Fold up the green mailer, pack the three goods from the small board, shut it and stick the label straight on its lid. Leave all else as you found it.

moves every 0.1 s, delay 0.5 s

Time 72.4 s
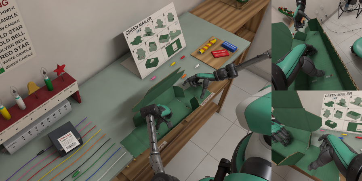C550 R580775475450574456424486563088t515483621i517611619m504561605r489544588l479538573e675683461 L537785431500600501433501426076t515499624i521408625m504408625r488407622l472406608e529741333

R489512502494492501500t499500499
R483519501490489501500t500500499
R483520500489489501500
R483517499491490501500
R484512496494493501500 Lm499492501
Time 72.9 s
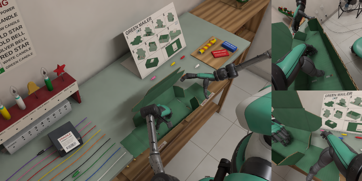C550 R580775475450574456424486563096t515464607i521630607m504630609r487630605l470622588e674684461 L537785431500600501433501426076t515499625i521408625m504408625r488407622l472406608e529741333

R482507491e500523502 Lt500494500e503503500
R481502485498500501500
R483501482498502503500
R491502482498503506500
R501502483497503509500
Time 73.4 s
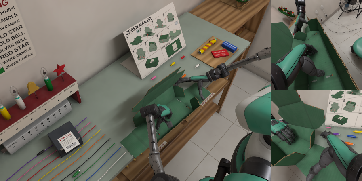C550 R573782474457566438414492551096t515464606i521630607m504630608r487631605l469625583e668696467 L537785431500600502433501426076t515499625i521408625m504408625r488407622l472406608e529741333

R506502485496505511500
R505501487496508511500i501499501
R502501490496510508500 Lt500494501
R498500492497512506500e523526483
R496500493498513505500i502497502e528535476
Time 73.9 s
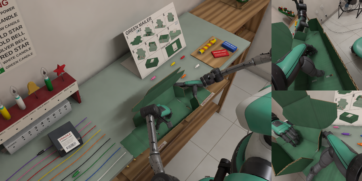C550 R566783466455561435414490551096t515464606i520630607m504630608r487631605l469625583e669704467 L537785431500600501433501426076t515498624i521408625m504407625r488407622l472406608e529741333

R495500492498513505500i502497503
R495500494498510504500
R496500496i503497503 Lm499492502
R496501497500502501500i502496503
Rt503500501
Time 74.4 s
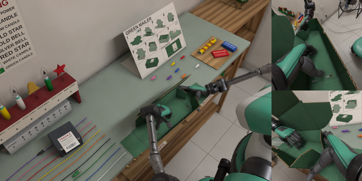C550 R567783460437549440425481563096t515464606i520632605m504630608r487631605l469625583e679713461 L537785431500600501433501426076t515499624i521408625m504408625r488407622l472406608e529741333

hold
R496500498500501500500t503503503i501497502m500497502r500497503l501497503 Lm499490502
R496497499498501498500t502508507i501498501m500491507r500491507l502493508
R496494499496501497500t502509509i500497502m500498502r500494505l501495505 Lt501492500
R497491501495501496500t504506504i500495503m500500499l501498503
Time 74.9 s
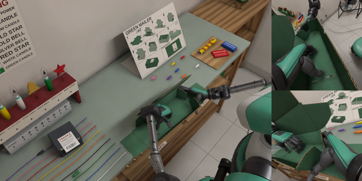C550 R566782459427544447435480573096t513463605i521631607m504630608r487631605l469625583e687724453 L537785431499600501433501426076t515500625i521408625m504409625r488407622l472406608e529741333

R496490501494500495500t507503501
R495490501493499495500t509500499i501494504m500499500 Lm498490501
R495490501493499497500t506503502i502497503m500499501r500498502l501498502
R496490502493500498500t506504503
R496490502494500498500t505504503i502499501
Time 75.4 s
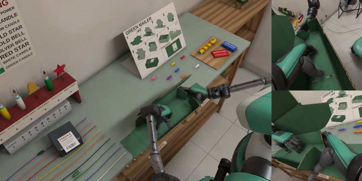C550 R566781458429545446434484573096t507468611i520630607m504625613r487624610l471619590e686720455 L537785431500600502433501426076t515499624i521408625m504408625r488407622l472406608e529741333

R496493502496500498500
R496496502497500499500t504503502
R496498502e499502500
R496499502e501503499
R497498502498500500500t504502502e501503499 Lt501494501
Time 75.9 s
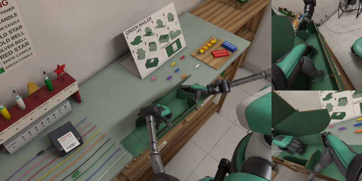C550 R566776459432543440433496574096t510468609i520626610m504626611r487622612l471618591e684713458 L537785431500600502433501426076t515498624i521408625m504407625r488407622l472406608e529741333

R497498502e500500500
Re500501500
Rm500499501
Ri500499501r500499500l500499501 Lt501494501m498491502
hold
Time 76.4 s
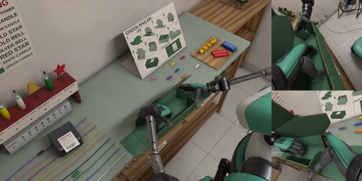C550 R566775460433541438432499573096t510469610i521625610m504626611r487622612l471618591e684713458 L537785431500600502433501426076t515498624i521408625m504407625r488407622l472406608e529741333

Rt503502502
R502500506t501501501
R509501513t500500499i500500499r500501500l500501499
R516501519499504500500t499498498i500501499m500501499r500502499l500502498
R519500521498511502500t499497498i500503498m500503498r500503498
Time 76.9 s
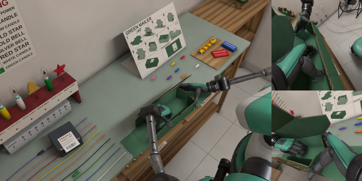C550 R566774460433540438432500573096t511470611i521625610m504625612r487621612l472618592e684713458 L537785431500600501433501426076t515499625i521408625m504408625r488407622l472406608e529741333

R519498519497516505500t501496496i500504497m500505496r500508494l498506493
R516497515497518506500t502495496r500508493l498506493
R513497512496519505500t503496497 Lm499491501
R512497511495519504500i500501499 Lt502495500
R509496512493517501500t502499499
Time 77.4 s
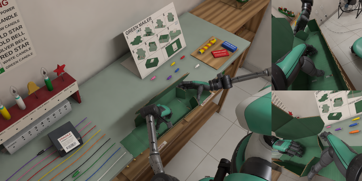C550 R571774466428539442437500578096t511469610i521626610m504626611r487623611l471619590e689713454 L537785431500600502433501426076t515498625i521408625m504407626r488407622l472406608e529741333

R503493513489512495500
R498490514486507491500
R495489513484504489500
R493491512485503490500e491469524
R493493509486501493500e493483515 Lt502495501
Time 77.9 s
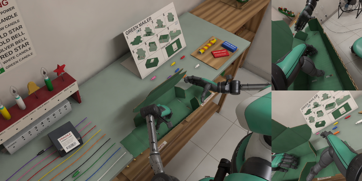C550 R578771472412530464462501593096t514464607i521629607m504630608r487631605l469625584e699726439 L537785431500600502433501426076t515498624i521408625m504407625r488407622l472406608e529741333

R494493507488500496500e494493509
R495494507488499497500e494496508
R493493509485499498500e494502507 Lm498491501
R492492510481498499500e493513505
R491491509480498501500e491520504
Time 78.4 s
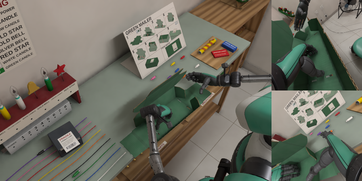C550 R577766478413535466475528593096t515464606i521629607m504630608r487631604l469625583e699717442 L537785431500600502433501426076t515498624i521408625m504407625r488407622l472406608e529741333

R491492509480498502500e490521504
R491493509480497502500
R491494510480497502500
R491495510480497502500
R490496510480498502500 Lt502496501
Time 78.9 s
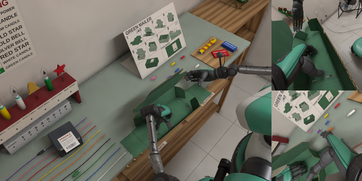C550 R574761481415525454473555579096t515464606i521629607m504630608r487631604l469625583e695719447 L537785431500600501433501426076t515498624i521408625m504407625r488407622l472406608e529741333

R490497510480498502500
R491498510482498502500
R495499507489498501500 Lt502496500
hold
R499502502 Lt502497500m498491501
